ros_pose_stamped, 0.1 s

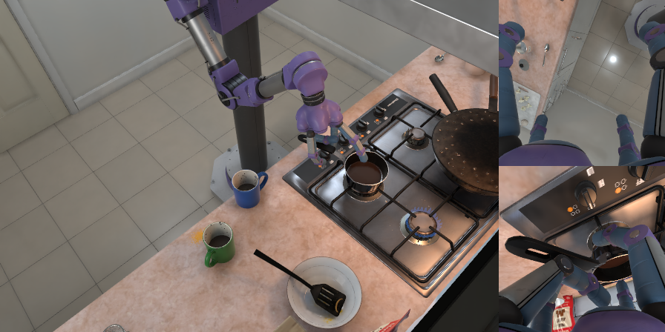R 653 -265 97, 34 -1 -94, 91 27 32, 55, tips 0 35 117, 35 0 177, 0 110 179, -36 0 177. L 344 358 420, 28 -10 -95, -44 -90 -3, 195, tips 0 110 179, 110 0 179, 0 -110 179, -110 0 179. Camera 1105 -930 1061, -48 39 -79, 70 71 -8
right_pose: {position: {x: 0.6527, y: -0.2652, z: 0.0971}, orientation: {x: 0.598, y: 0.783, z: 0.099, w: 0.140}}
right_gripper: {position: 0.0554}
right_thumb: {thumb_x: 0.0000, thumb_y: 0.0350, thumb_z: 0.1174}
right_index: {index_x: 0.0349, index_y: -0.0001, index_z: 0.1773}
right_middle: {middle_x: -0.0003, middle_y: 0.1100, middle_z: 0.1790}
right_ring: {ring_x: -0.0360, ring_y: 0.0002, ring_z: 0.1773}
left_pose: {position: {x: 0.3443, y: 0.3578, z: 0.4202}, orientation: {x: 0.962, y: -0.225, z: 0.151, w: 0.018}}
left_gripper: {position: 0.1954}
left_thumb: {thumb_x: 0.0000, thumb_y: 0.1098, thumb_z: 0.1788}
left_index: {index_x: 0.1099, index_y: 0.0000, index_z: 0.1788}
left_middle: {middle_x: 0.0000, middle_y: -0.1099, middle_z: 0.1788}
left_ring: {ring_x: -0.1099, ring_y: 0.0000, ring_z: 0.1788}

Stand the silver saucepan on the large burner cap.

right_pose: {position: {x: 0.6527, y: -0.2652, z: 0.1011}, orientation: {x: 0.598, y: 0.783, z: 0.099, w: 0.140}}
right_gripper: {position: 0.0549}
right_thumb: {thumb_x: 0.0000, thumb_y: 0.0351, thumb_z: 0.1174}
right_index: {index_x: 0.0439, index_y: -0.0001, index_z: 0.1783}
right_middle: {middle_x: -0.0003, middle_y: 0.1101, middle_z: 0.1789}
right_ring: {ring_x: -0.0450, ring_y: 0.0002, ring_z: 0.1783}
left_pose: {position: {x: 0.3443, y: 0.3578, z: 0.4203}, orientation: {x: 0.962, y: -0.225, z: 0.151, w: 0.018}}
